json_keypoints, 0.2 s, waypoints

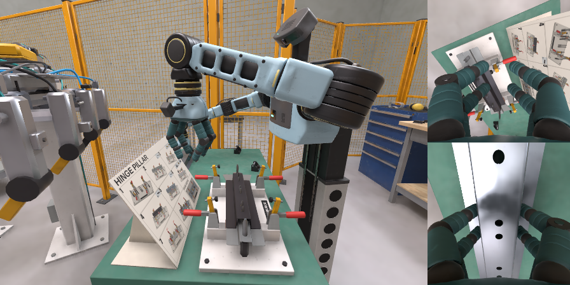R 539 -442 24, 0 0 -100, -98 19 0, 45, tips 19 -30 130, 19 31 131, -19 31 131, -19 -30 131. L 484 321 328, 0 0 -100, 86 -52 0, 26, tips 19 22 131, 19 -21 131, -19 -21 131, -19 21 131. Base. Camera 480 774 487, -10 -95 -29, -99 12 -2
{"right": {"points": [538.8, -442.6, 144.2, 570.8, -448.4, 24.3, 507.2, -436.3, 24.2], "thumb": [19.0, -30.0, 130.2], "index": [18.6, 30.9, 130.8], "middle": [-18.6, 30.8, 130.7], "ring": [-18.6, -30.3, 130.6]}, "left": {"points": [484.3, 321.3, 447.7, 504.3, 308.8, 327.7, 464.6, 332.8, 327.6], "thumb": [18.6, 21.6, 131.2], "index": [18.6, -21.0, 131.2], "middle": [-18.6, -21.0, 131.1], "ring": [-18.6, 21.3, 131.0]}, "base": [0.0, 0.0, 0.000]}

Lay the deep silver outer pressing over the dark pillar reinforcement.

{"right": {"points": [535.3, -438.0, 170.4, 560.3, -442.7, 50.5, 511.3, -433.4, 50.3], "thumb": [18.9, 2.2, 117.3], "index": [18.6, -17.1, 105.5], "middle": [-18.6, -16.7, 105.9], "ring": [-18.6, 16.9, 105.8]}, "left": {"points": [484.3, 320.9, 447.8, 504.5, 308.2, 327.9, 464.4, 332.5, 327.7], "thumb": [18.6, 21.8, 131.3], "index": [18.6, -21.2, 131.3], "middle": [-18.6, -21.3, 131.2], "ring": [-18.6, 21.3, 131.2]}, "base": [-0.2, 0.0, 0.000]}
